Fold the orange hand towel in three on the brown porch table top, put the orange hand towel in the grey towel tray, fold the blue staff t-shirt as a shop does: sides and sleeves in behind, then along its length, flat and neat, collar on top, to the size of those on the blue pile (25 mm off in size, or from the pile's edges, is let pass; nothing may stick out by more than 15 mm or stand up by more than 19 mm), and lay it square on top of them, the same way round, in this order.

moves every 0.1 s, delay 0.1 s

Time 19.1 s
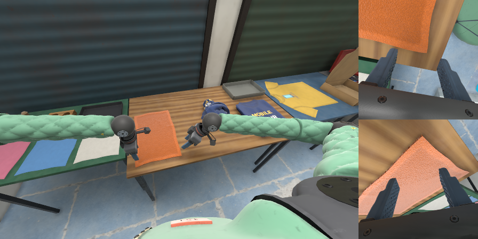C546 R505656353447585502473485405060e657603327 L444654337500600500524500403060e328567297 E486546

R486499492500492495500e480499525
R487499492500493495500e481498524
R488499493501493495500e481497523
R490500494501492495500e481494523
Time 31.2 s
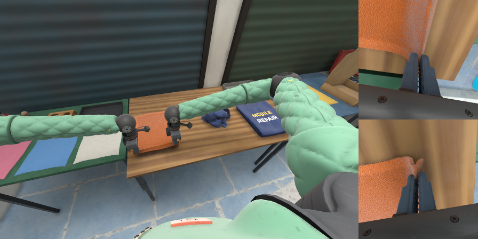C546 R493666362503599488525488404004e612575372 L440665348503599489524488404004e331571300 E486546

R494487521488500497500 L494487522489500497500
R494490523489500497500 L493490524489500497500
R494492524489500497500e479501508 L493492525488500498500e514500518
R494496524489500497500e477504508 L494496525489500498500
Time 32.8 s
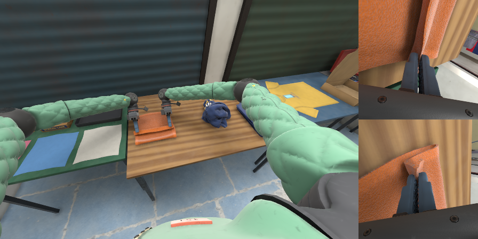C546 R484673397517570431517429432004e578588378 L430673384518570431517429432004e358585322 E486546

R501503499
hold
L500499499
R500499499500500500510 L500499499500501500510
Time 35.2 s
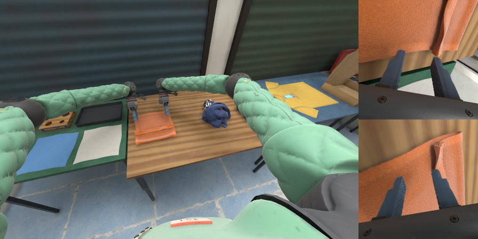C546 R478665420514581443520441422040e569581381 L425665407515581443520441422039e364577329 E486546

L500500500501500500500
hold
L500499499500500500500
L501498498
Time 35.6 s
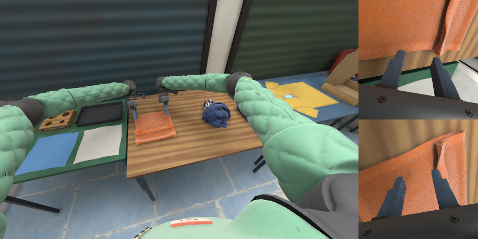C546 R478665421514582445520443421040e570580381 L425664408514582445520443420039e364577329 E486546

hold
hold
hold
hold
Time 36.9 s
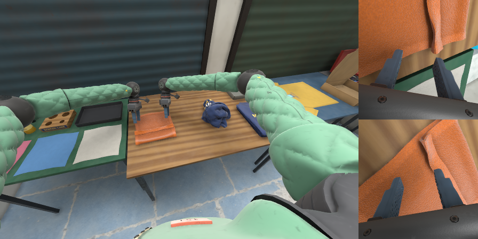C546 R478664413502589454483455412047e584577379 L428664400502589454482455412046e358574326 E486546

R500498488506515497500e507496499 L505497489506515497500
R501498488506516496503e506498499 L505497489506515497503
R501498488506516496500e505499499 L505498489506515496500
R501497488505515497500e505498499 L505499489506515496500
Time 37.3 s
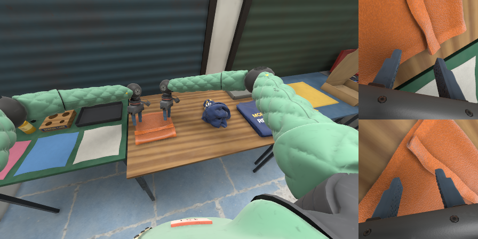C546 R478664408497593463460465415050e590573379 L430663396497593463460465415049e354572323 E486546

R501498488505515497500 L505499489506515497500
R500498488506515497503 L505498489506515497503
R500498488506515496500 L504498489505515496500
R501498488506515496500 L504498489505515496500e497498498
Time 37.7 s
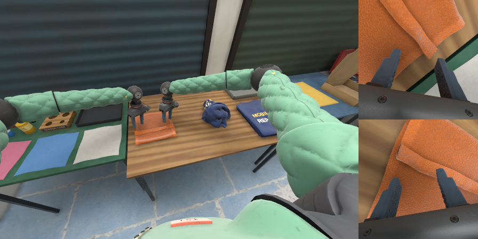C546 R479664404494596472439474425053e595570378 L432663391494596472439475425052e351571320 E486546

R501498488506514497500 L505498489506515497500e497498498
R501498488506515497503 L505498489506515497503
R501498488505515496500e498495501 L505498489506515497500
R501498488505515496500e495494502 L505498489506515496500
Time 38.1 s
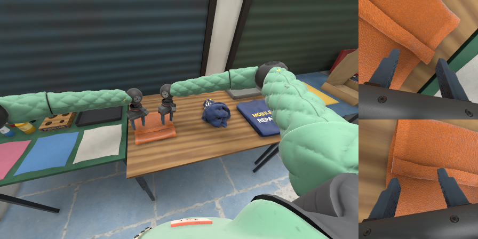C546 R479663399494598482422484439056e598566377 L434663387494598483422484439055e347568317 E486546

R500498488506515497500 L505498489506515496500
R500499488506515497503 L504499489506515497503
R501499488506515496500 L505498489506515497500
R501498488506515496500 L505498489505515496500
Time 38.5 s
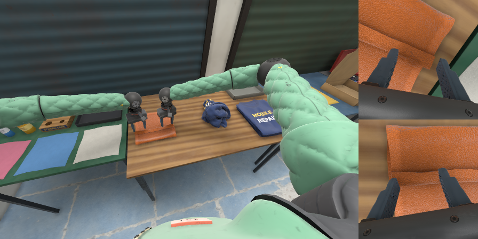C546 R479663395496600491411492455059e599564378 L436663383496600492411493455058e344568314 E486546

R500497488506515497500 L505499489505514496500
R501501488505514497500 L505501490505513497500
R502516490503509498500e491509502 L504515491504509498500
R502529492e489515502 L502529492501503499503
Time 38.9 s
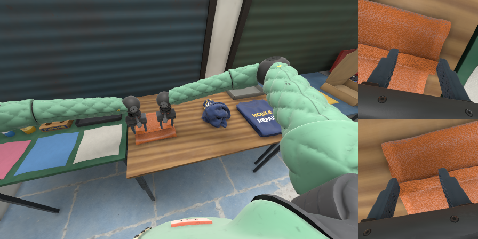C546 R480666390500600500403500476059e597564379 L439666379500600500403500475058e340571310 E486546

R501525496e492516501 L501526495500500500500
R501515498 L500515499
R500508500 L501508500
R500507500 L501507500
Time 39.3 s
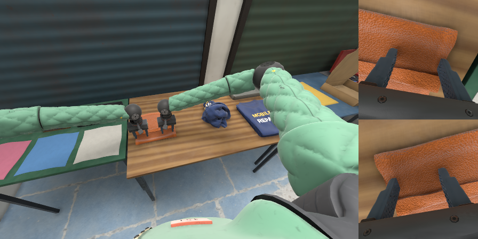C546 R480675389500600500403500476059e595569378 L439675378500600500403500476061e341575310 E486546

R499504505 L499503505
R497500510 L497500511
R497499513 L497499513
R497499514 L497499513
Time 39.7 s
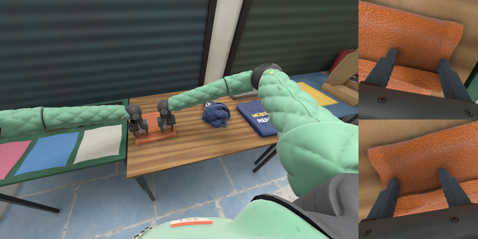C546 R479676392500600500403500475059e594570379 L438676382500600500403500475061e342576311 E486546

R497499513 L497499513500500500497
R497498512 L497498512
R497498512e488501503 L496498513
R497499512 L496498512
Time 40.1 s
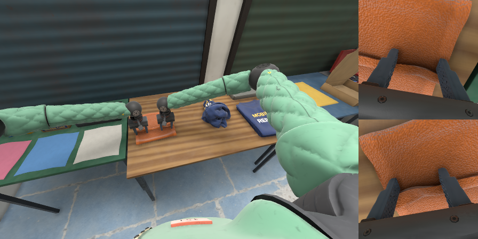C546 R477677398500600500403500476059e592570379 L436676387501600500403501475058e344576312 E486546

R496499513 L497499513
R496499514 L497499513
R497499514 L497499514
R497499514 L497499514500500500503
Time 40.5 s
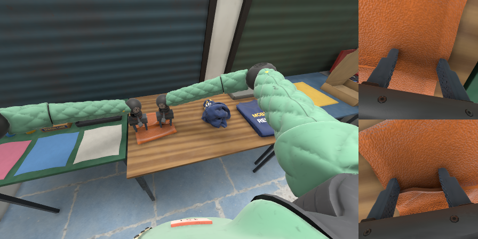C546 R476677405500600500403500475059e590570380 L435676394501600500403500476058e346576314 E486546

R497499514 L497499514500500500503
R496499514 L496499514501500500503
R496499514 L496498514501500500497
R496498514e485502503 L497497514
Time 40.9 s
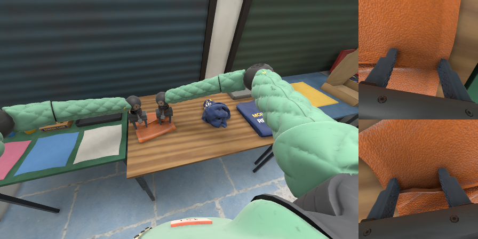C546 R474677411500600500403500475059e587571380 L433677400501600500403501475061e348577316 E486546

R497492515e486499503 L496492515e511498511
R496484516 L496485515
R496482514 L496481515
R497483514 L497482514
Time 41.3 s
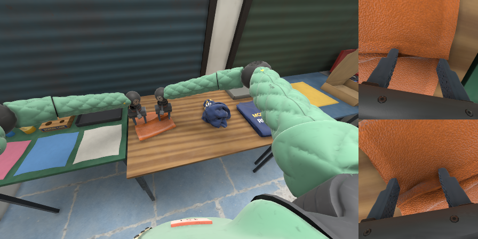C546 R472673418500600500403500476059e584569381 L431672407501600500403501476058e350574318 E486546

R498489508 L498489508
R499495502 L500496502500500501503
hold
L501498499500500500500
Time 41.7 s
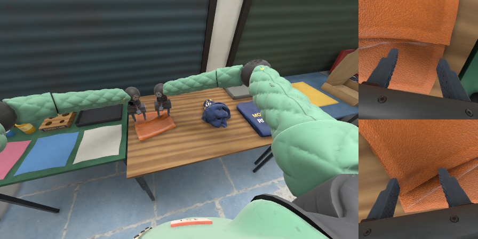C546 R472669421500600500403500476059e583567381 L430669411500600500403500476061e351572320 E486546

hold
L500499498
hold
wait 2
R504499491500493500500 L508500483500493500500
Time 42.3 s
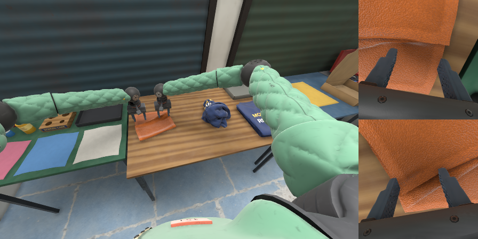C546 R472669421500600500403500476059e583567381 L430669410500600500403500476061e351572320 E486546

R508500483500487500500 L515501467500487500500
R509501479500485500500 L517501461500485500500
R509503480500486500500e503503499 L516502462500486500500
R505510487500492500500 L511510475500492500500
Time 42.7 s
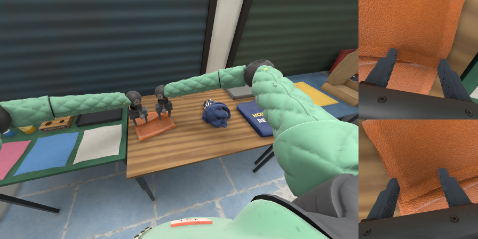C546 R474670415500600500408500461059e587567380 L435670399500600500408500461061e348573316 E486546

R502516494500497500500 L505517488500497500500
R501515498 L501515497
R500508500 L501508499
R500503499 L501503499
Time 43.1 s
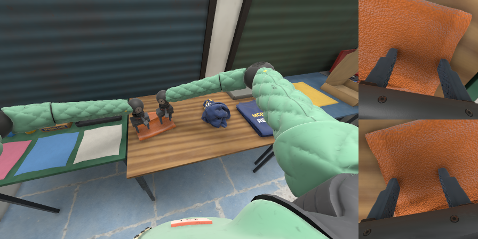C546 R475676412500600500411500454059e587570380 L438676393500600500411500454061e347577316 E486546

R501502498 L501502498500500500497
L500500499500500500509
L500500499
hold
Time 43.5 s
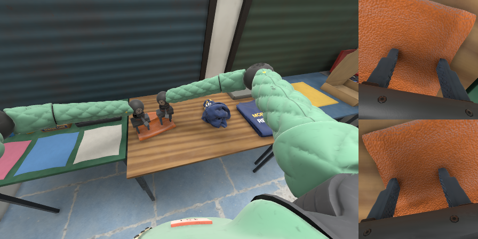C546 R475677412500600500411500454059e587570380 L438677393500600500411500454058e347578316 E486546

hold
hold
hold
R501500493500502500500 L501499496500502500500
R503500487500504500500 L501499493500504500500
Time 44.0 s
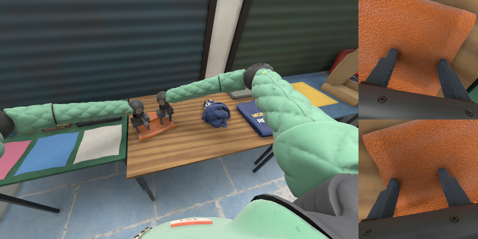C546 R475677413500600500411500454059e587570380 L438677393500600500411500454060e347578316 E486546

R503500484500504500500 L501499491500504500500
R503500484500504500500e498504500 L500499490500504500500
R503500485500505500500e499502500 L500499491500504500500
R504500485500505500500 L500500491500505500500
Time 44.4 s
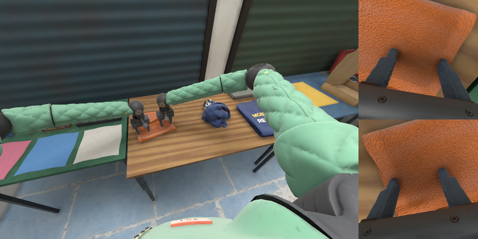C546 R476677407500600500409500459059e589570380 L438677390500600500409500459060e346577315 E486546

R504500484499504500500 L501500491500505500500
R504500484499504500500 L501499491500504500500
R504500485500505500500 L501499491500504500500
R503500485500505499500 L501499491500504500500
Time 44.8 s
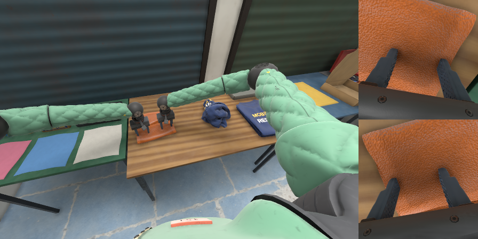C546 R477677401500600500406500465059e591570379 L438677386500600500406500465060e345577313 E486546

R503500484500504499500 L500499491500504500500
R503500484500504500500 L500500491500504500500
R504500485500505500500e499502500 L501500491500504500500
R503498487499505500500 L501497492500504500500
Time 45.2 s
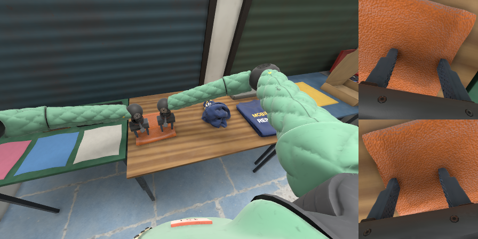C546 R479677395500600501404500471059e593571379 L439677383500600501404500471060e343577312 E486546

R502489493 L500487497500503500500
R500480501 L498478504e502490504
R498477514 L495476514e504487507
R497480523 L493480521e506492508
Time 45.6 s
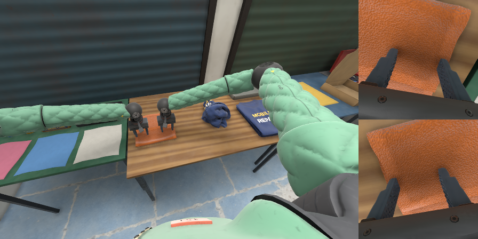C546 R479673392500600500403500475059e595568379 L438673382500600501403500476060e342573312 E486546

R496481528 L491481526
R495482527 L490482526
R496482527e489496503 L490482526
R496482525e489496503 L491482523
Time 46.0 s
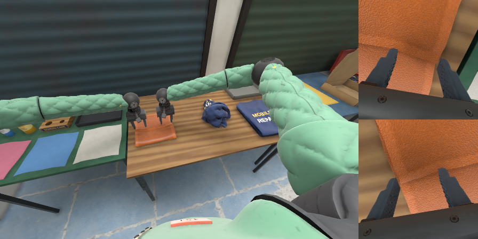C546 R477665404500600499403500475059e593564379 L434665393501600500403501476060e343569314 E486546

R498488514e489497503 L495489513
Re492502502
L501498499
R500499499
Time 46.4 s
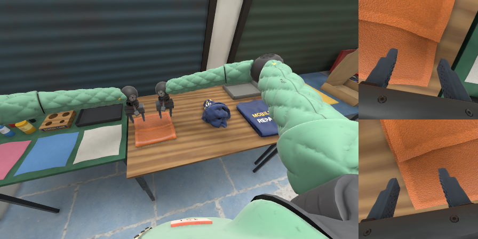C546 R476660411500600499403500475059e591561380 L432660399500600500403501476060e345567315 E486546

R500499501500500500497 L500499500499500500496
R498502508494500498500 L497502507493500499500
R496504515488500497500 L494504514487500497493
R495505519485500496496 L493505517485500496500
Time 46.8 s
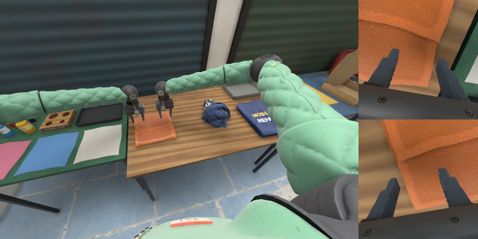C546 R476661413501600496403500475056e589562381 L431660401501600496403500475056e346567317 E486546

R495505520484500496492 L493505517485500496496
R495504519485500496500 L493503517485500496500
R496503518485500496496 L493503516485500496496
R495503518485500496500e452520502 L493503515485500497500
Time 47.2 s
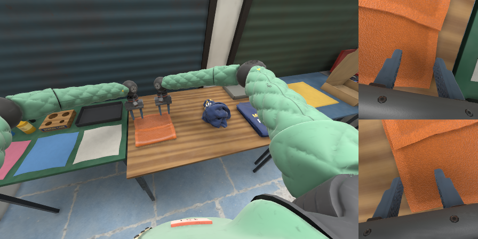C546 R474664421507596472403500475048e578569382 L428663409507596473403500475048e355572323 E486546

R495504518485500496496e447521500 L493504516485500497496
R495504518486500496500e441524499 L493504517485500496500
R496506518486500496500 L494506516486500496500
R497515514492500498500 L495515512492500498500
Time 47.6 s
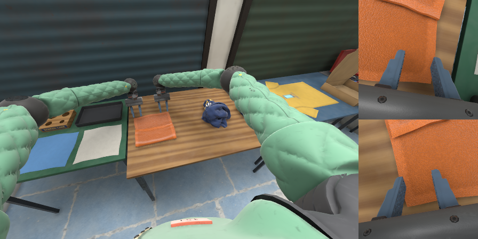C546 R471666430512586451403500476040e559576382 L425666416513586451403500475040e369578332 E486546

R499523508 L496523508
R501516503 L497516502
L500504499
hold
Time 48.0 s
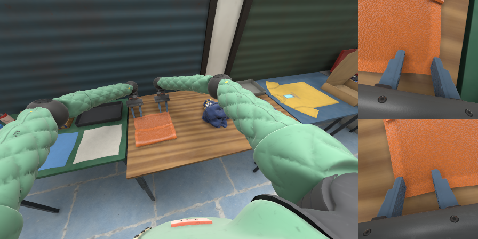C547 R470674434514582444403500476040e548583380 L423673420515582444403501475040e378584335 E486546

hold
R501503499 L500503500
R501507500 L500507500
R501508499 L501508499
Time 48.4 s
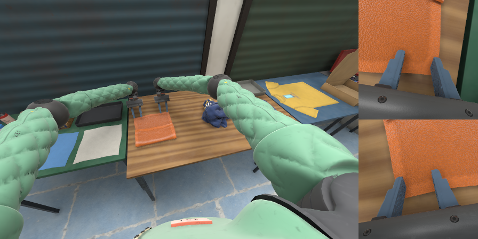C546 R470674435514582445403500476040e548584381 L423674421515582445403501475040e379585336 E486546

R501506499 L501506499
R501503498
L500500498
hold
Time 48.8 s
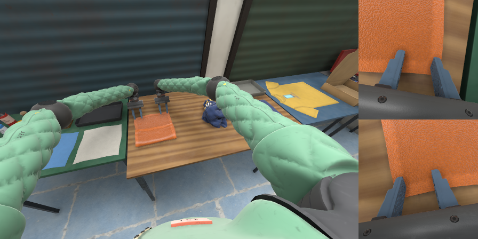C546 R470677435514582444403500476040e547585380 L423677421515582445403500475040e380587336 E486546

hold
R499501498500500500493 L502500499500500500493
R498501498500500500490 L503499500500500500490
R498501497 L504499500
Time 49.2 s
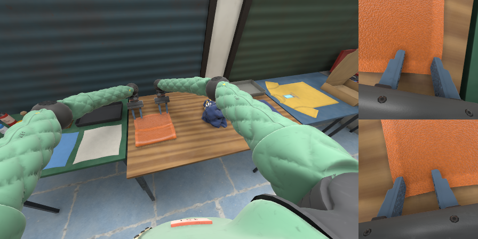C546 R470677435514582444403500476034e546586380 L423677421515582444403501475040e380587336 E486546

R498501497500500500492 L504500499500500501490
R497501497 L504500499
R498501497500500500496 L503499499500500500496
R497501496 L503500499
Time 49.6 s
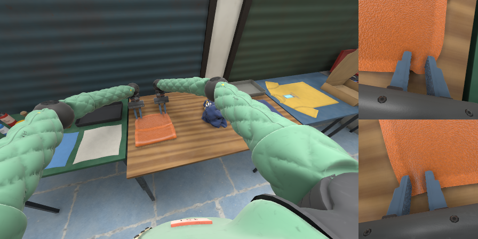C546 R469677435514582444403500476018e544586380 L424677422514582444403500475018e382587337 E486546

R497501497500500500494 L503500499501500500493
R497501497 L504499499
R498501497501500500496 L503500499500500500497
R498501496 L504500499
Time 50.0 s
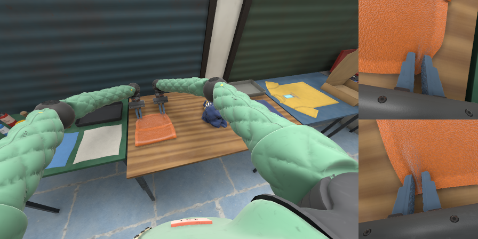C546 R467677435514581444403500476012e543586380 L425677422514582445403500475011e382587337 E486546

R499501497 L504499499
R499501497
hold
R500501498500500500497 L500500498500500500497
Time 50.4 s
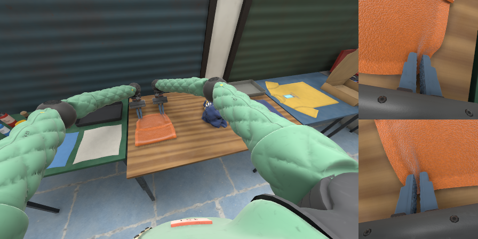C546 R466677435514582444403500476007e543586380 L427677422514582444403500475007e383587338 E486546

hold
hold
hold
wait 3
R501496497504500501500e494498500 L501494498504500501500
